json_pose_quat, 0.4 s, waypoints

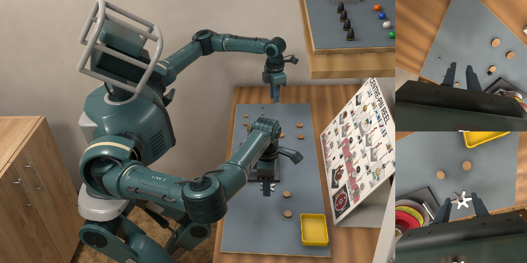R 450 -101 101, 1 1 -100, -9 -100 -1, 47. L 479 368 104, 0 -1 -100, 34 -94 1, 24. Base. Camera 452 -965 976, -17 78 -60, 99 13 -11
{"right": {"position": [0.450, -0.101, 0.101], "rotation": [0.003, -0.999, 0.044, -0.004], "gripper": 0.047}, "left": {"position": [0.479, 0.368, 0.104], "rotation": [0.005, 0.985, 0.173, -0.003], "gripper": 0.024}, "base": [0.000, 0.000, 0.000]}

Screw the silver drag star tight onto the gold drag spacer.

{"right": {"position": [0.437, -0.018, 0.142], "rotation": [-0.001, -0.978, -0.206, -0.003], "gripper": 0.039}}
